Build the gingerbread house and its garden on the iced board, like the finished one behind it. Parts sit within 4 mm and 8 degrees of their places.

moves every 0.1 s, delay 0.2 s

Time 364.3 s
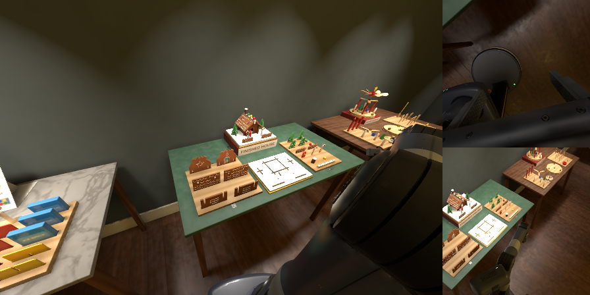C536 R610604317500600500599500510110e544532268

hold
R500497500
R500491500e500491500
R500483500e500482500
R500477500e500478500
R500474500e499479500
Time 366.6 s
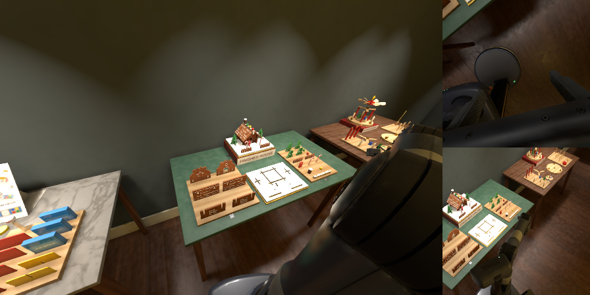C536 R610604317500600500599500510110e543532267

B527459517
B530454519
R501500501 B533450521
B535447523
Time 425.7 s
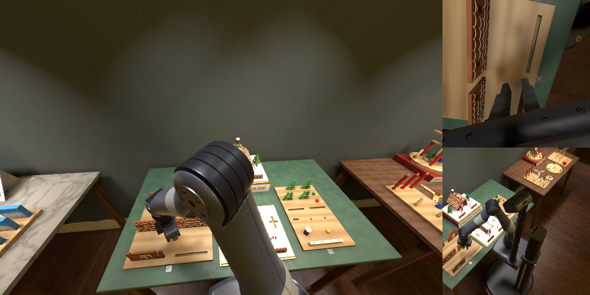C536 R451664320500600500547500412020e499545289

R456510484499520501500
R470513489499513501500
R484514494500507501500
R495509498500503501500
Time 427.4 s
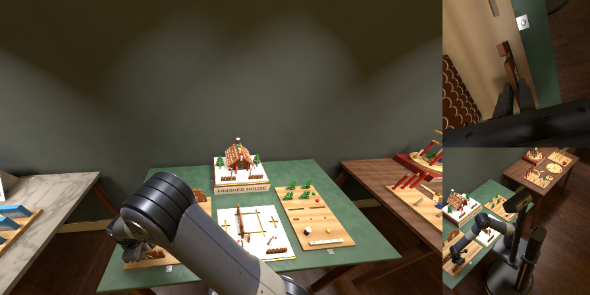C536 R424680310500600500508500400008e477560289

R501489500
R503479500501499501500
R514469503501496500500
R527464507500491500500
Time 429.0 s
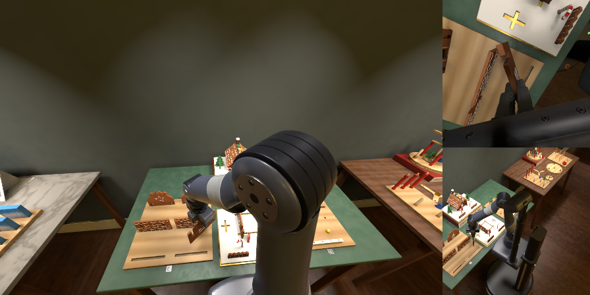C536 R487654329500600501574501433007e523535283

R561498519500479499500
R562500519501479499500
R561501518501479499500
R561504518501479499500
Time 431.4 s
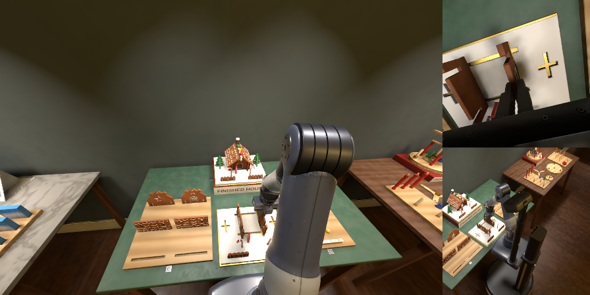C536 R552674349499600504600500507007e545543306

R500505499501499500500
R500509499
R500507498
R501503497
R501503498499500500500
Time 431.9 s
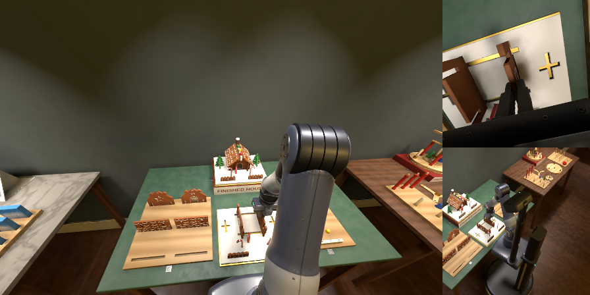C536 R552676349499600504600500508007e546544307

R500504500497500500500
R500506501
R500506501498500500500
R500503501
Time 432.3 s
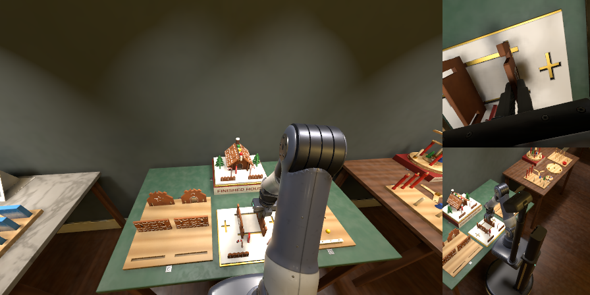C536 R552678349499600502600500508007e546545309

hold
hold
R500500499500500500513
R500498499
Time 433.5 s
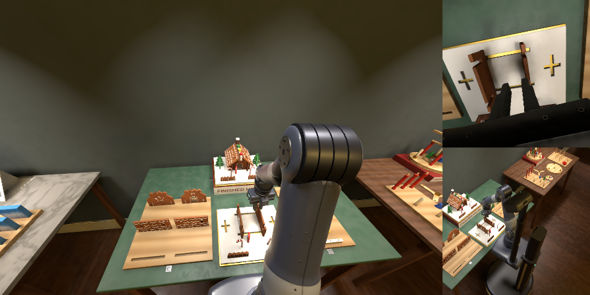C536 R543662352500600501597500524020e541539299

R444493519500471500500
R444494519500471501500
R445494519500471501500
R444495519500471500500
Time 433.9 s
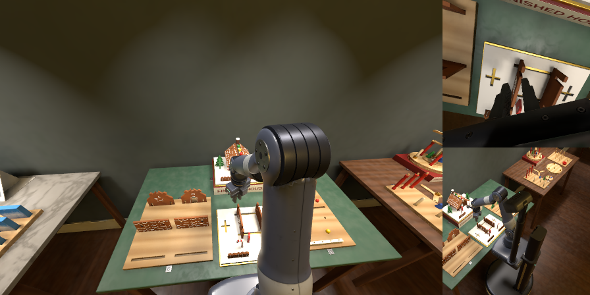C536 R518658360500600501578499562020e532540301

R444495518500472500500
R445495518500472501500
R445496519500471501500
R446497518500472500500
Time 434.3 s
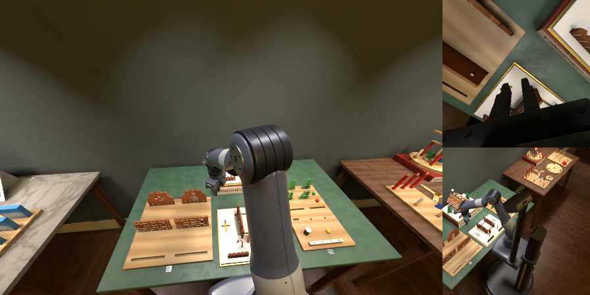C536 R494655368500600500544500590020e521545307

R450500516500474500500
R455503515500477501500
R470508510500485501500
R485511505500492501500
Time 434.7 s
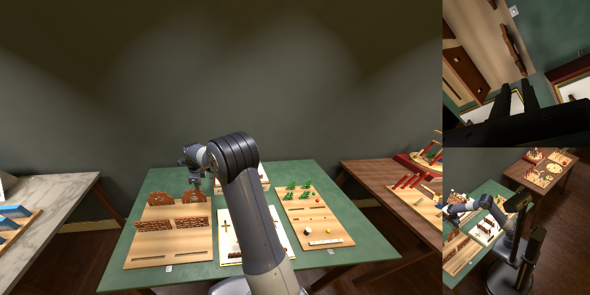C536 R470655376501600500504500600020e509553313

R495508502501496501500
R500502500
hold
hold
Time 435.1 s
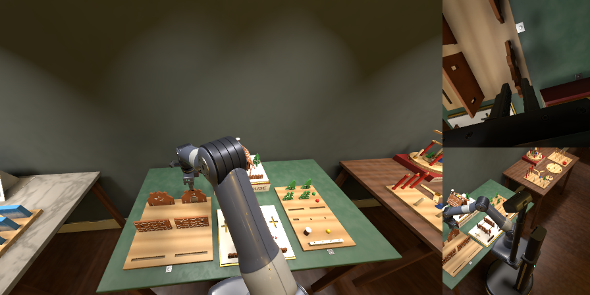C536 R463658379500600500492500600020e503558317

hold
hold
hold
R502499499
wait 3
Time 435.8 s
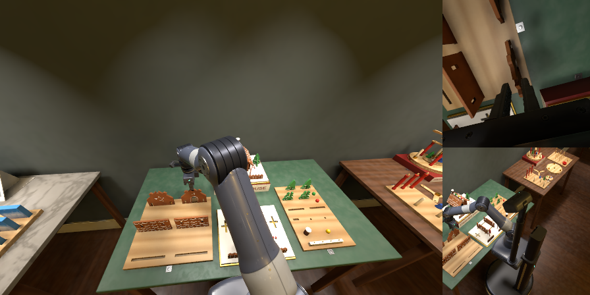C536 R464658378500600501492499600020e504558317

R501509499
R501520499
R501523499
R501519498500500500486
R501511498
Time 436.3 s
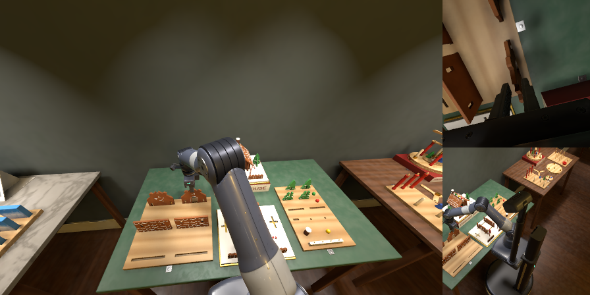C536 R464664378500600500492500600020e503560319

R501503499
hold
R501498499
R501491499
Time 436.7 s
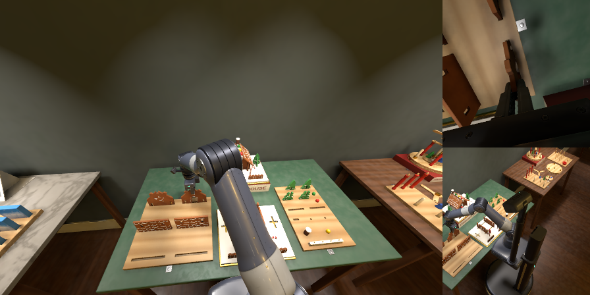C536 R464668378500600500492500600007e502562320

R502480499
R508470496
R516464491
R529464484
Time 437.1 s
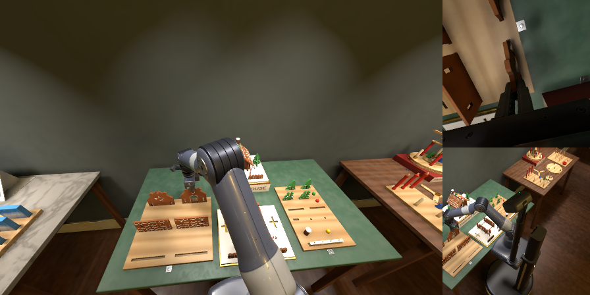C536 R464663378500600500492500600007e503560319

R540467478
R546475474499500501500
R548481472
R550485472
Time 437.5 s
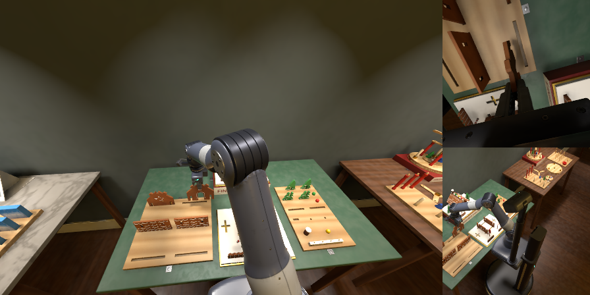C536 R478648370499600500492499600007e512549309

R551488472500500500500
R551489472
R550490472500500500500
R551490472
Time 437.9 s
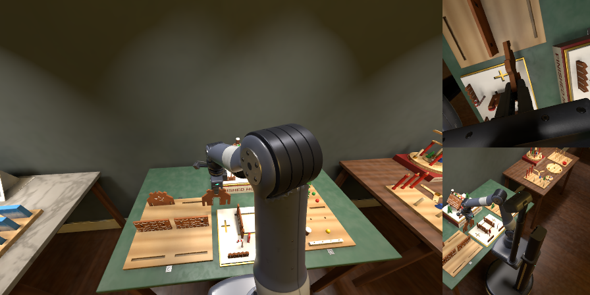C536 R499643358498600500492500600007e525539295

R552491472500500501500
R551493472
R551497472
R546503474
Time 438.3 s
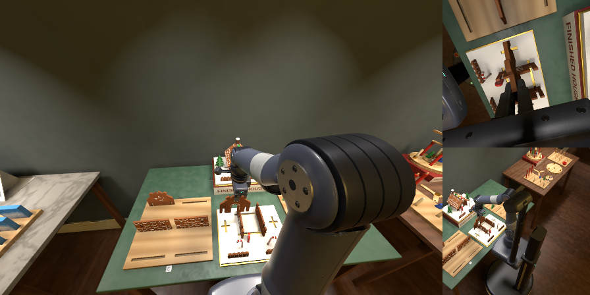C536 R522639346496600501492499600007e535533280

R539509478499500500500
R526513486
R512515495
R504510499
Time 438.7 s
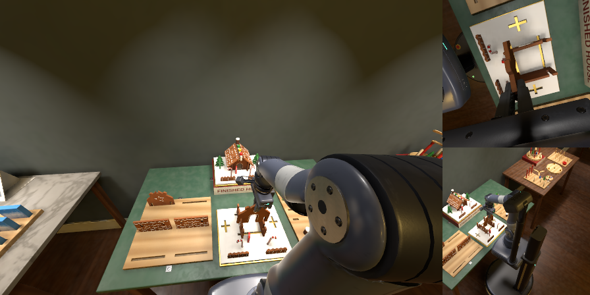C536 R539641336496600500492499600007e538532270

R502503500
hold
hold
hold
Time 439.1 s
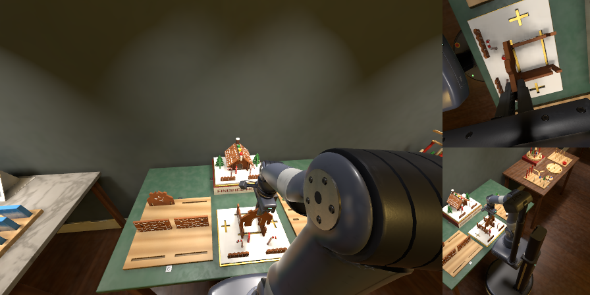C536 R541645335496600500492500600007e539532272

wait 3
R500500500
R499500500
R499500500
R500500500
hold
hold
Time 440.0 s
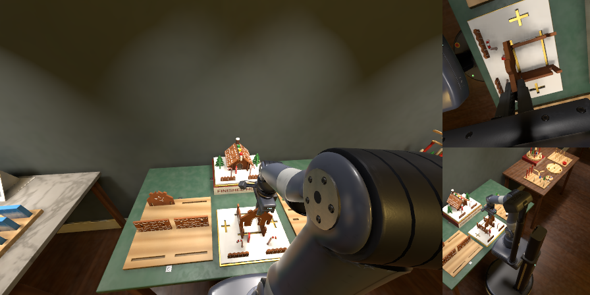C536 R541645335496600500492500600007e539532272

R500504500
R500509500
R501512500
R501514499
R500517499
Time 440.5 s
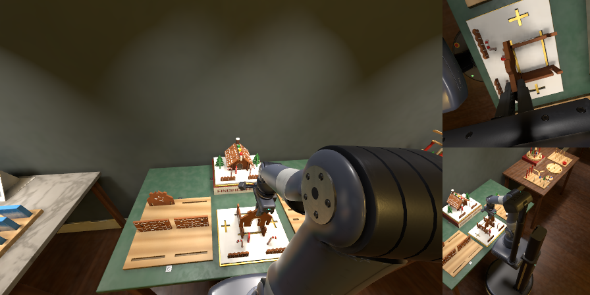C536 R541647336496600500492500600007e539532274

R500520500
R500518500
R500515500
R500515500
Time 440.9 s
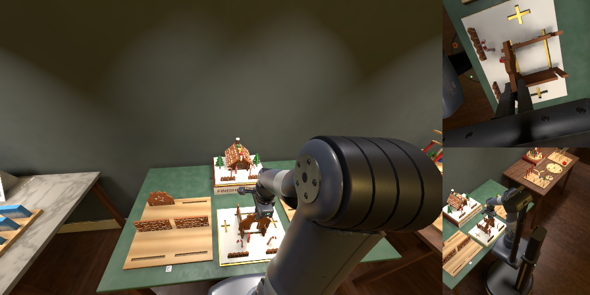C536 R541655336496600500492500600007e539533281

R500517500
R500514499
R500509499
R501505500
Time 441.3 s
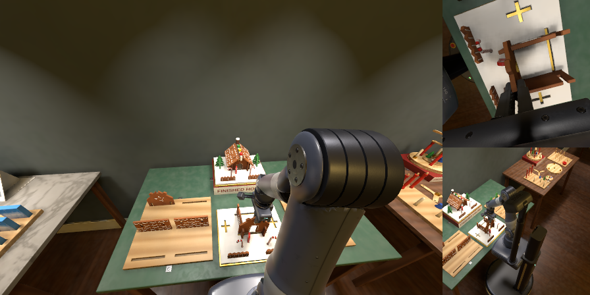C536 R541662336496600500492500600007e540535288

R502502500
R501503500501500499500
R498504500501500498500
R498505500500500497500
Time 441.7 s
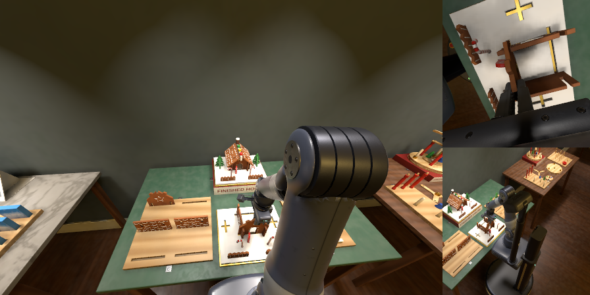C536 R541665336496600500492500600007e540536291

R498506500
hold
hold
hold
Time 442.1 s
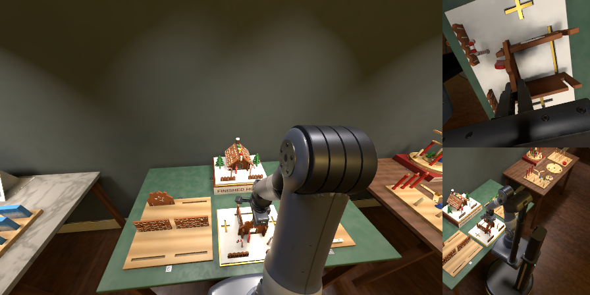C536 R540667336500600500492500600007e539537293

R500501500500500500512
R501498500
R501489500
R500478499
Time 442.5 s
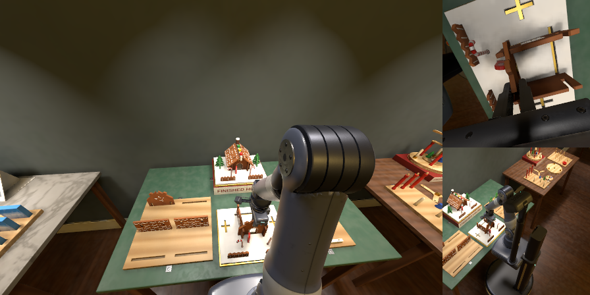C536 R540668336500600500492500600017e539537293

R499468499
R496464501
R479471507
R460480513
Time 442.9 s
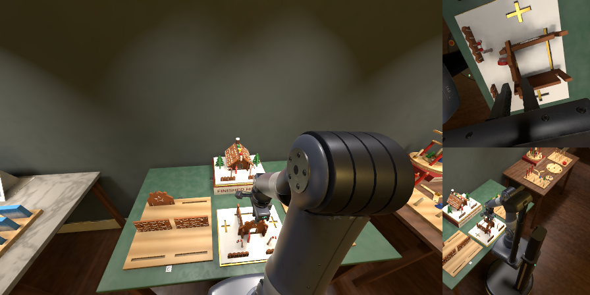C536 R540657336500600500492500600019e539534284

R448489516
R445495518
R444500518
R443502519
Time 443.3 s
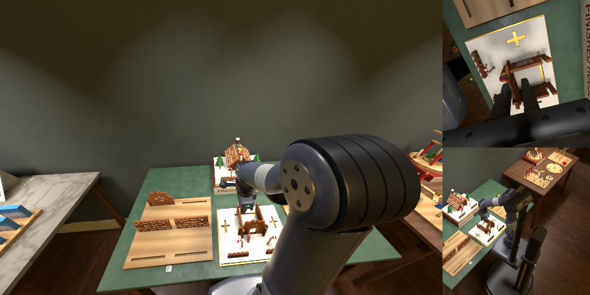C536 R522649341500600500492500600019e535533280

R444502518
R444503518
R444503518
R444503518
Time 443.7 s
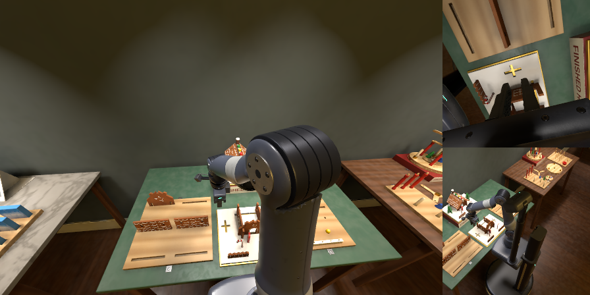C536 R497649349500600500492500600019e526536290

R443503518
R444503518
R444502518
R445502518
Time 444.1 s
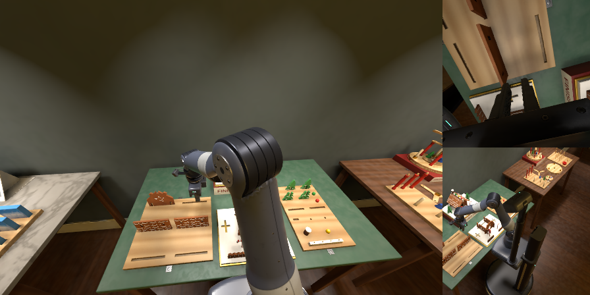C536 R472650357500600500492500600019e514543300

R445502518
R444503518
R444504517
R447505517
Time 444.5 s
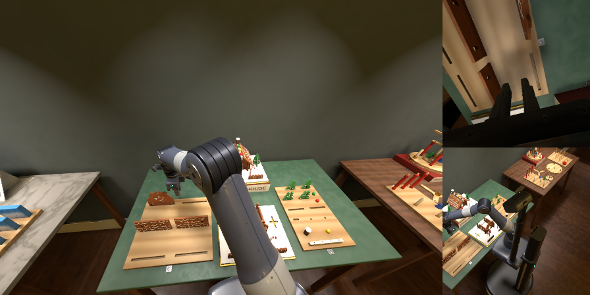C536 R447651365500600500492500600019e499554308

R451507516
R457510514
R472512509
R486512504
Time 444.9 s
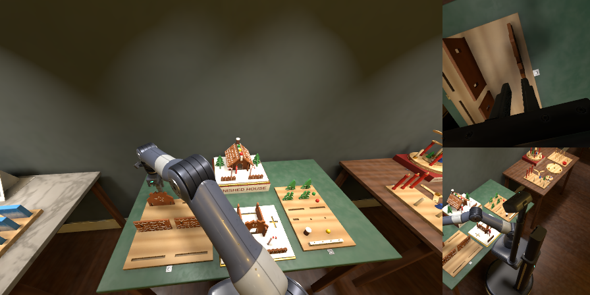C536 R424654372500600499492501600019e485571316

R495506502
hold
hold
R502499499
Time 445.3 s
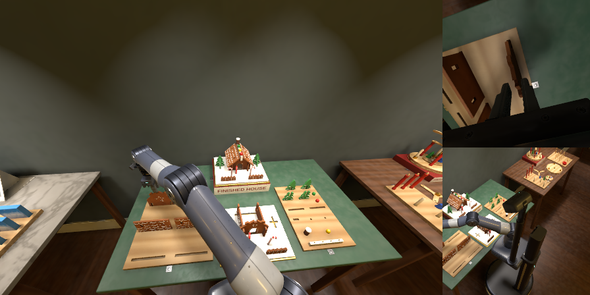C536 R418658374500600500492500600019e479582319

hold
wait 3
R501498499
R502498498
hold
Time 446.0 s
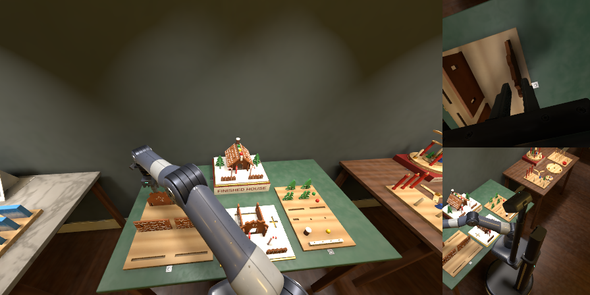C536 R418658374500600500492500600019e479582319

R501498499
hold
hold
R501510499
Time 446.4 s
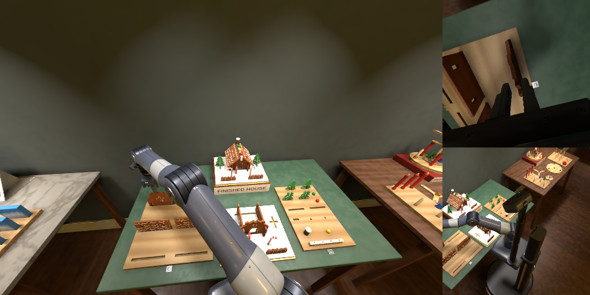C536 R418657374500600500492500600019e479582319

R501520499
R501523499
R501520499500500500487
R501511499
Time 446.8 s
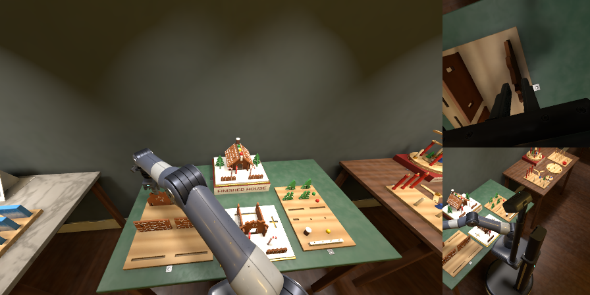C536 R418663374500600500492500600019e478583319

R500502499
hold
R501497499
R502488499500501500497
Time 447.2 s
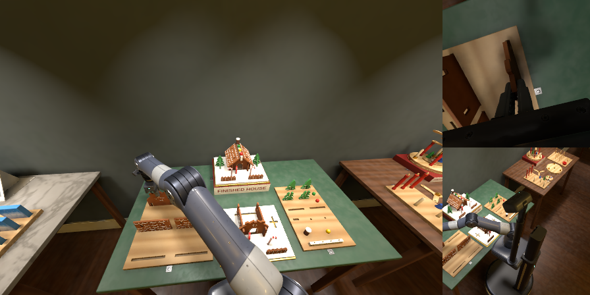C536 R418668374500600500492500600007e477586320

R504478499500502500500
R514472498501510500500
R526471496500519500500
R535473495500525500500
